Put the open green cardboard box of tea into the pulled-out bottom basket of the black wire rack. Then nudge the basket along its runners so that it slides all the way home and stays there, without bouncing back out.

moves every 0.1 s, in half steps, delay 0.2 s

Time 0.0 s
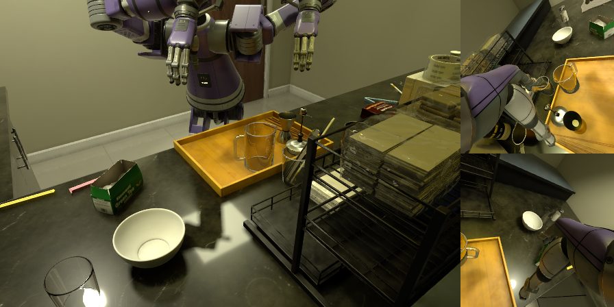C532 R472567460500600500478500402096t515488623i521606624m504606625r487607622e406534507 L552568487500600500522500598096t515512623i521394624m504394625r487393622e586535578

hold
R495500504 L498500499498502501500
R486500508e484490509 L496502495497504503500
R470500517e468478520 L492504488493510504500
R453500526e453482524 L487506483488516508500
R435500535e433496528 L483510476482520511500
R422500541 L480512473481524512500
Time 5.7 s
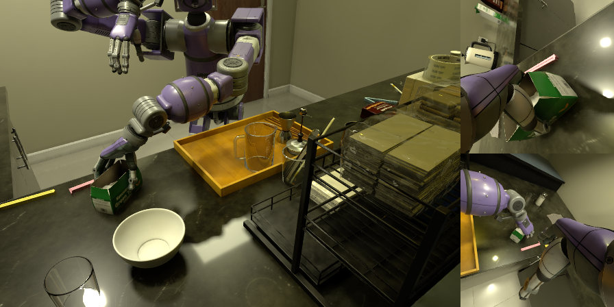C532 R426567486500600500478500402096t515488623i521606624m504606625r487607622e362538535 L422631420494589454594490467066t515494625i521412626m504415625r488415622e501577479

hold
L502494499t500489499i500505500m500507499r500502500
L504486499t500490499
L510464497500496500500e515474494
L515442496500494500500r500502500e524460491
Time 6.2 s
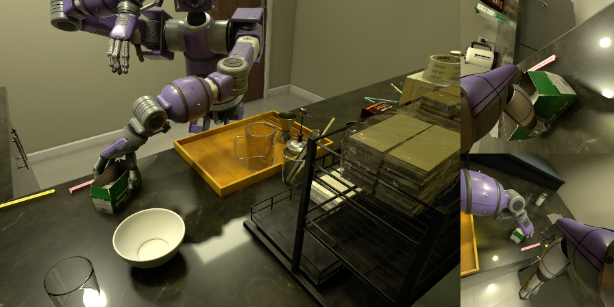C532 R426567485500600500478500402096t515488623i521606624m504606625r487607622e362538535 L422630420494589454594490467062t516490624i521413626m504415625r488416622e502577479

L527424492500492500500e533454491
L539416491500490500500e541452492
L554416484500486500500
L572438481500482500500
L585460477500478500500
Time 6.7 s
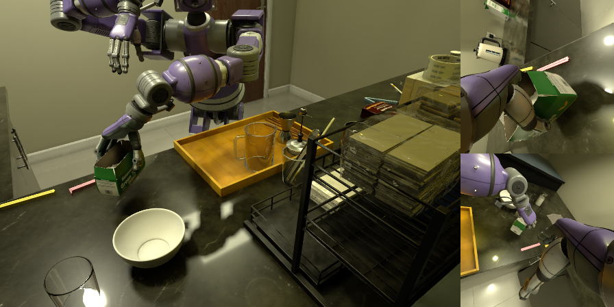C532 R426567485500600500478500402096t515488623i521606624m504606625r487607622e362538535 L431610417498589454596490476061t516491624i521413626m504415625r488416622e512565477

L595478475500474500500
L597492474500474500500e570488505
L596498472500474500500t498490500i500503500r500502500e565490508
L599498474502474499500e562490513
L599498474500474500500e558492514
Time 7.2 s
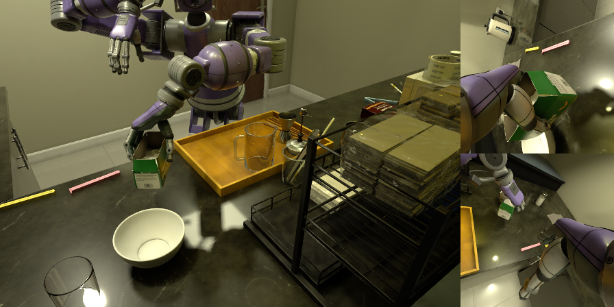C532 R426568485500600500478500402096t515488623i521606624m504606625r487607622e362538535 L454605411508588454599490497061t516491624i521413626m504415625r488416622e528561478

L599500474500474500500e554496515
L597502474500474500500e548500513
L598498472499474498500e544496516
L597498474499474498500e540498516
L597498474500474500500e539498518
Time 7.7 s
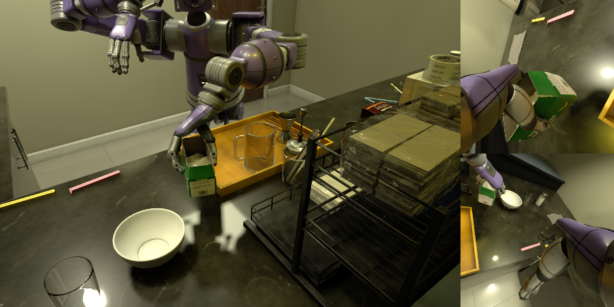C532 R426567485500600500478500402096t515488623i521606624m504606625r487607622e362538535 L485605403520589458597490524062t515491625i521413626m504415625r488416622e546559482

L600500473500474500500e534500515
L596500472500476500500e527502513
L595504470500478500500e519502509
L595506470500482500500
L595510468499486498500
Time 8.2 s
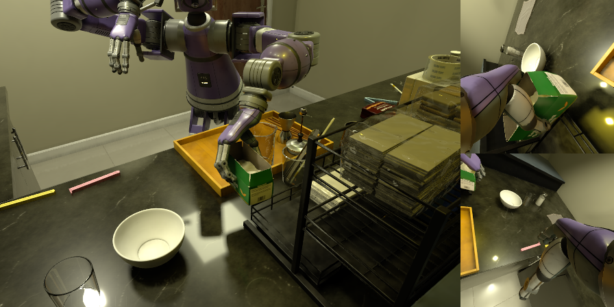C532 R426567485500600500478500402096t515488623i521606624m504606625r487607622e362538535 L512605395529589464588490545062t515491625i521413626m504415625r488416622e555560486

L589516468499490498500
L573514471500494500500
L556512478500496500500
L533506486
L517504495
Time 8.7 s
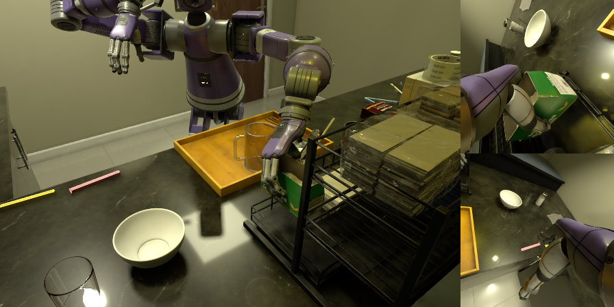C532 R426567485500600500478500402096t515488623i521606624m504606625r487607622e362538535 L533608388532589467584490553062t515491625i521413626m504415625r488416622e555563486

L506500498
hold
hold
hold
hold
L507506494
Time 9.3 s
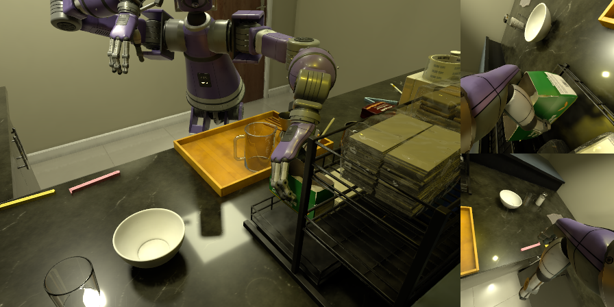C532 R426567485500600500478500402096t515488623i521606624m504606625r487607622e362538535 L536609386532589467584489553062t515491625i521413626m504415625r488416622e553564485

L511518488500502500500
L513536488500504500500
L514552490500504500500
L508560493
L501558498
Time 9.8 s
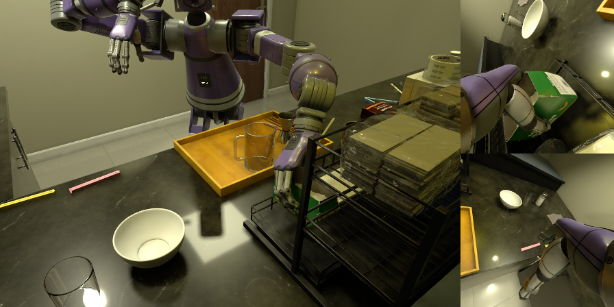C532 R426567485500600500478500402096t515488623i521606624m504606625r487607622e362538535 L539617384531589466585489551062t515491625i521413626m504415625r488416622e549568483

L500544500
L500526500t498492499i500502500m501504500
L500512500t499497500i500501500m500501500r500501500
L500506500t500501500i500499500m500499500r500499500
Lt500501500i500498500m500499500r500498500
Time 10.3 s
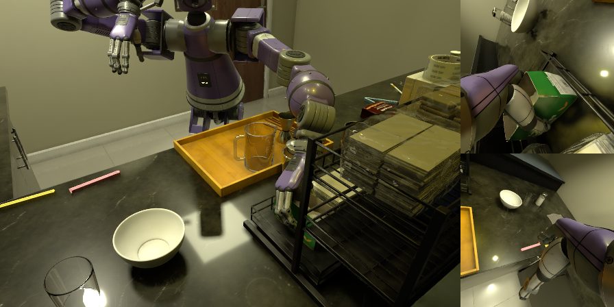C532 R426567485500600500478500402096t515488623i521606624m504606625r487607622e362538535 L539627384531589466585490551062t515491625i521413626m504415625r488416622e547573483

Lt500502500i500498500m500498500r500498500
Lt500502500i500497500m500497500r500497500
Lt500506500i500494500m500493500r500493500
Lt501511500i500491500m500490500r500489500
Lt501512500i500494500
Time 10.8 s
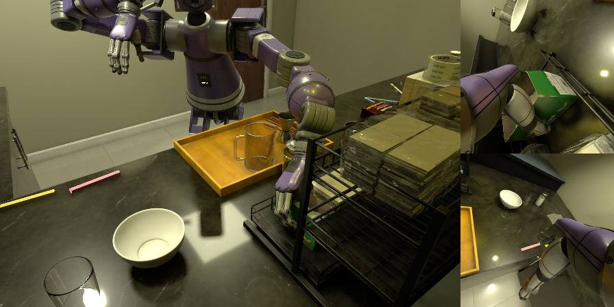C532 R426567485500600500478500402096t515488623i521606624m504606625r487607622e362538535 L539627384531589466585490551068t515494625i521410626m504412625r487413622e546573483

L500496500t501509499m500496500
L500486500t500506499i500499500r500498500
L500470500t500494501i499500500m500502500r500504500
L500446500t500488502i500504501m500503500r500499500e509468502
L498430501500498500500m500503500r500504500e512458505
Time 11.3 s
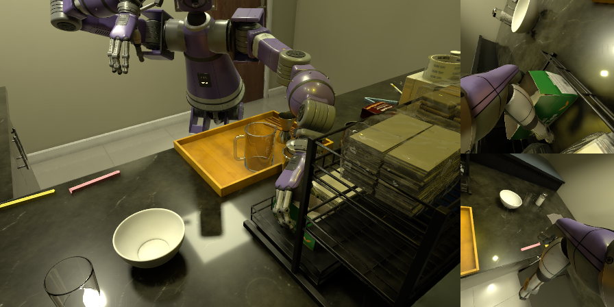C532 R426567485500600500478500402096t515488623i521606624m504606625r487607622e362538535 L539624384531589466585489551090t515508624i521402626m504403625r487404622e547572483

L495428506499492502500t500501499i500501499m500503500
L489444513500484506500t500499499i500505499m500507500r500509500
L485460519499474511500t500494499i500508499m500512500r500512500
L480482525499466513500t500491500i500511500m500512500r500512500
L477496528498464513500t500491500i500512500m500506500r500505500
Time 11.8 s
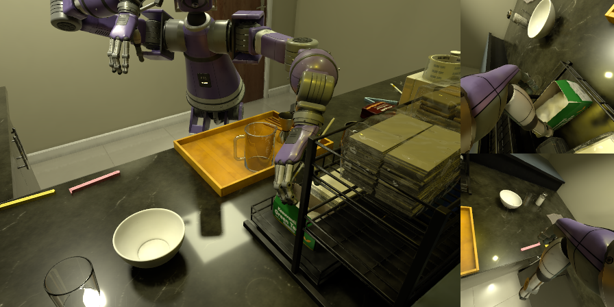C532 R426567485500600500478500402096t515488623i521606624m504606625r487607622e362538535 L537608386531590469579493561071t515497625i521410625m504412625r487413622e555563486

L477498528498464513500t500491500i500505500m500505500r500505500
L479500527498464513500t500492500i500505500r500503500
L479502527498464515500t500500499i500502500
L479502529498464515500t500501500i500501500e516488512
L479500527499464513500t500500499i500501500
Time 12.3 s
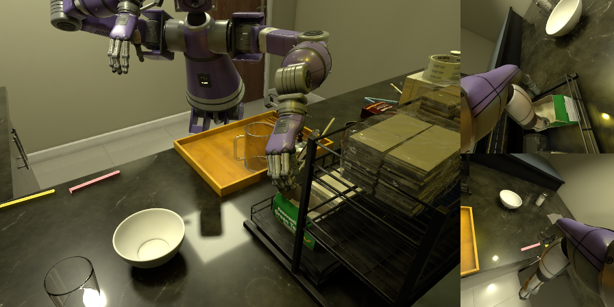C532 R426567485500600500478500402096t515488623i521606624m504606625r487607622e362538535 L531608394529593477554503584049t515486625i521421626m504421625r488422622e563560491

L477500528499464513500t500494500i500503500m500502500
L477502528498464513500t500497500i500501500m500501500
L479502527498462515500
L481504526500462515500
L480508525499464513500
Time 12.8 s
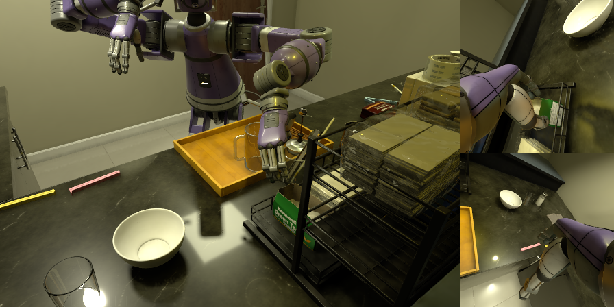C532 R426567485500600500478500402096t515488623i521606624m504606625r487607622e362538535 L525608401525595484526509596046t515483624i521423626m504423625r488422622e565559493

L482512524498466513500
L483516521498464513500
L485520519499464513500e484502488
L486528517499464513500e482504487
L491538513498464513500e484512488
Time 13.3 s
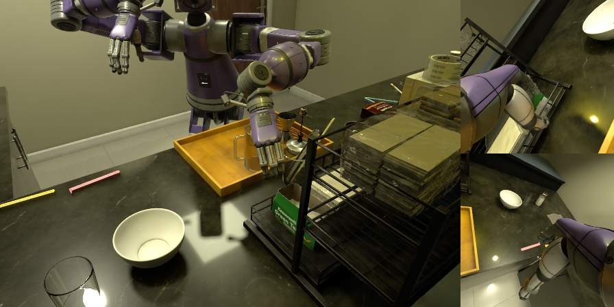C532 R426567486500600500478500402096t515488623i521606624m504606625r487607622e362538535 L520612409516598490487512598046t515484624i521422626m504423625r488422622e563560491

L496548507498464513500
L499556504499464513500
L501554502499468511500
L500548500498474509500
L500532500500482506500
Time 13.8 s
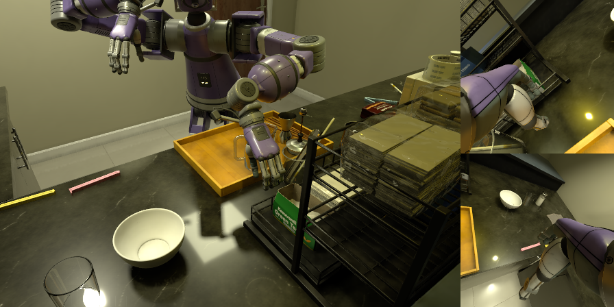C532 R426567485500600500478500402096t515488623i521606624m504606625r487607622e362538535 L518623411508599493457510590046t515484624i521422626m504423625r488422622e559564489

L500520500499490504500
hold
hold
hold
L503500495
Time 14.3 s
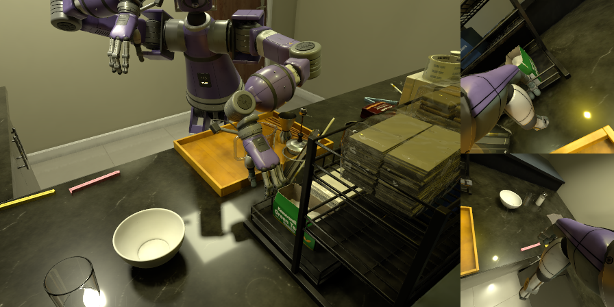C532 R426567485500600500478500402096t515488623i521606624m504606625r487607622e362538535 L518629411504600493446509584046t515484624i521422626m504423625r488422622e557568487

L509502487499500498500
L516502477497500497500m500498500
L525504464495500497500m500494501
L530504454495500497500m500491501e490498495
L532504451494500495500m500490501r500499500
L534504451494500495500m500489502
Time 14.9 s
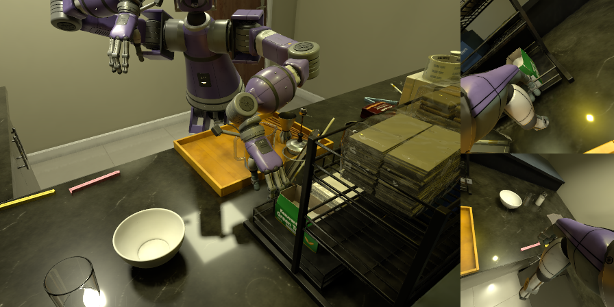C532 R426567486500600500478500402096t515488623i521606624m504606625r487607622e362538535 L521629406506599490447512584043t515484624i521422626m504429624r488423622e555569487

L534504451495500497500m500488502
L534502451493500498500m501487502
L534502451493502496500m501487501
L533502449493502496500
L532500451494500495500m500488500
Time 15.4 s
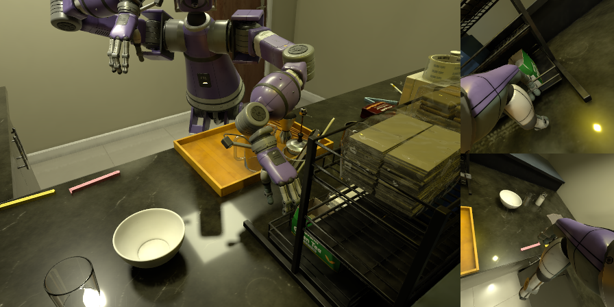C532 R426567486500600500478500402096t515488623i521606624m504606625r487607622e362538535 L530630393510598484447519583045t515484624i521422626m504426625r488422622e550571484

L528500459495500497500m500488500
L522500469495500497500
L516500477
L514498483
L511498487
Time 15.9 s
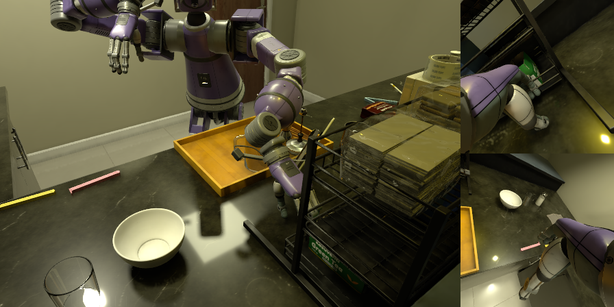C532 R426567486500600500478500402096t515488623i521606624m504606625r487607622e362538535 L535631384513597480447523582047t515484624i521422626m504422625r488422622e545573482

L513498486
L512500484
L513500486m500486501
L511500488m500485501
L512500490
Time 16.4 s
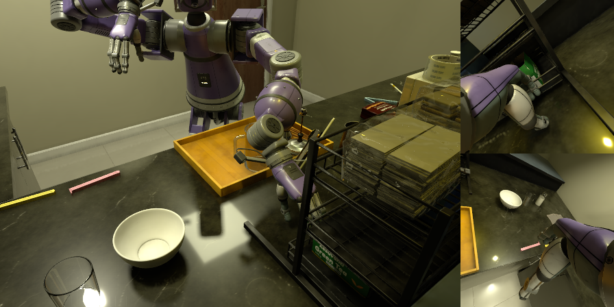C532 R426567486500600500478500402096t515488623i521606624m504606625r487607622e362538535 L537631381513597480448524582045t515484624i521422626m504425625r488422622e541574481

L512500490m500483502
Lm500481502
Lm500480502
Lm500479502
L510500493t500502500i500498500m500476501r500497500
L506498500t500507500i500493500m500469499r500490500
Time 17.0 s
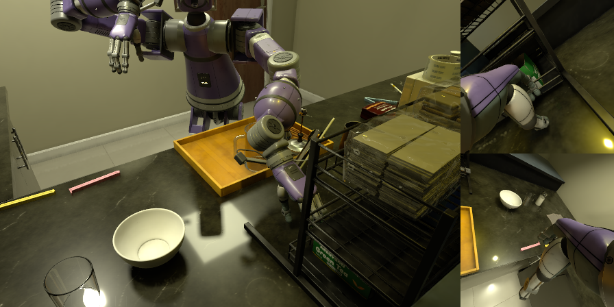C532 R426567486500600500478500402096t515488623i521606624m504606625r487607622e362538535 L537631380514597479447525581044t515484624i521422626m504427625r488423622e540574481

L501494510t500513500i500487500m500463497r500487500
L489482528t500516500i500484500m500456493r500483500e536476510
L479470543t500518500i500483500m500454490r500484500e546466516
L471452552t500517498i500485498m501463488r500484500
L466436554i500491498m500494499
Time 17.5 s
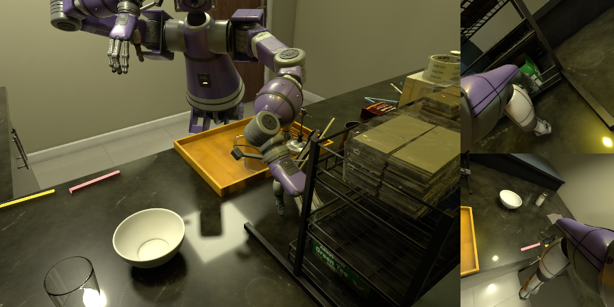C532 R426567485500600500478500402096t515488623i521606624m504606625r487607622e362538535 L534627386513597479447525581093t515502625i521403626m504384621r487403622e548570483

L468414547m500516507
L476410538m500520509
L482418530m500516506e516460512
L484430523e509466508
L488450516e504474505
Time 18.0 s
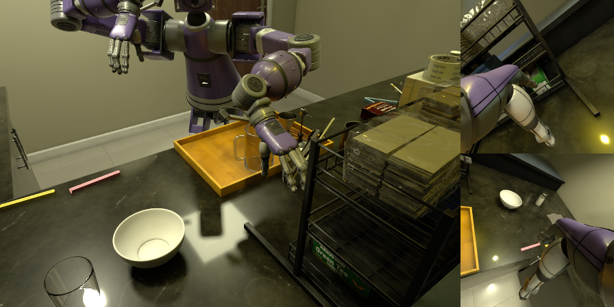C532 R426567486500600500478500402096t515488623i521606624m504606625r487607622e362538535 L527609397513597479448525582096t515513623i521399626m504387624r487393622e555563486

L493472510m500502500
L497486505
hold
hold
hold
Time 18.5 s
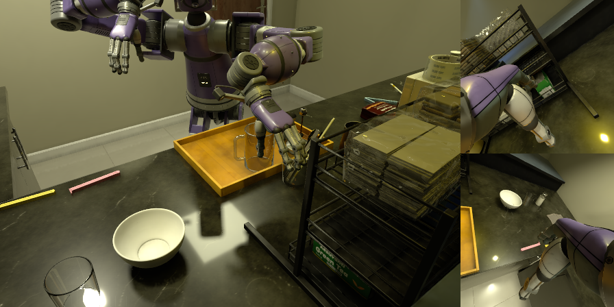C532 R426567485500600500478500402096t515488623i521606624m504606625r487607622e362538535 L525600400513597480448524582096t515513623i521399626m504394625r487393622e556557488

hold
hold
hold
hold
hold
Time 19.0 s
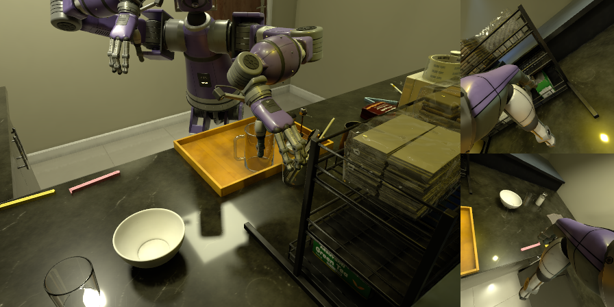C532 R426567485500600500478500402096t515488623i521606624m504606625r487607622e362538535 L525599400513597480448524582096t515513623i521399626m504394625r487393622e556557487

hold
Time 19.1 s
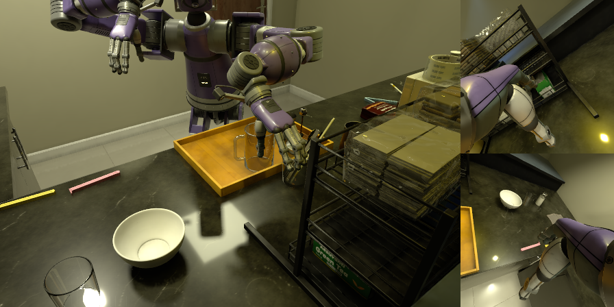C532 R426567485500600500478500402096t515488623i521606624m504606625r487607622e362538535 L525599400513597480448524582096t515513623i521399626m504394625r487393622e556557487

hold
hold
hold
hold
hold
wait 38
done
